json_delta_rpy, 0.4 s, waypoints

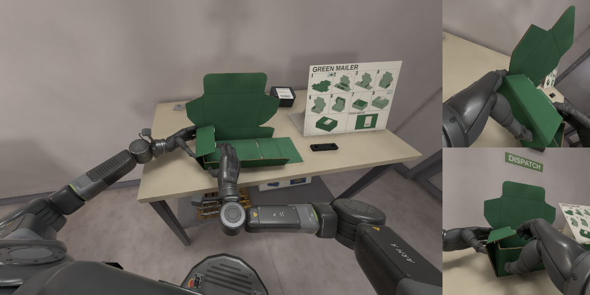R 426 126 952, 66 58 -48, 71 -25 66, 72, tips 13 4 124, 21 91 125, 4 90 125, -12 91 121, -27 90 109. L 496 199 946, 6 -97 -24, -99 -4 -9, 96, tips 14 24 116, 21 -122 115, 3 -120 117, -12 -118 115, -28 -111 97. Base. Head 13 45. Camera 90 21 1384, 66 16 -73, 23 -97 -1

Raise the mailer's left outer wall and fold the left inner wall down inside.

{"right": {"position": {"x": 1.5, "y": 1.2, "z": -0.3}, "rotation": {"roll": -0.1, "pitch": 0.0, "yaw": -0.2}, "grip": 0.61, "thumb": {"thumb_x": 4.9, "thumb_y": 2.6, "thumb_z": 1.0}, "index": {"index_x": 0.2, "index_y": -0.5, "index_z": 0.1}, "middle": {"middle_x": 0.2, "middle_y": 0.0, "middle_z": 0.6}, "ring": {"ring_x": 0.0, "ring_y": -0.6, "ring_z": 0.7}, "little": {"little_x": 0.1, "little_y": 0.0, "little_z": 0.0}}, "left": {"position": {"x": -0.8, "y": -8.6, "z": -0.8}, "rotation": {"roll": -1.1, "pitch": -0.2, "yaw": 3.4}, "thumb": {"thumb_x": 0.5, "thumb_y": -0.8, "thumb_z": -0.1}, "index": {"index_x": 0.2, "index_y": 3.1, "index_z": 1.7}, "middle": {"middle_x": 0.1, "middle_y": 0.8, "middle_z": 0.3}, "ring": {"ring_x": 0.0, "ring_y": 0.0, "ring_z": -0.1}, "little": {"little_x": 0.0, "little_y": -0.9, "little_z": -0.5}}, "base": {"forward": 0.1, "left": 0.2, "turn_left": 0.0}}
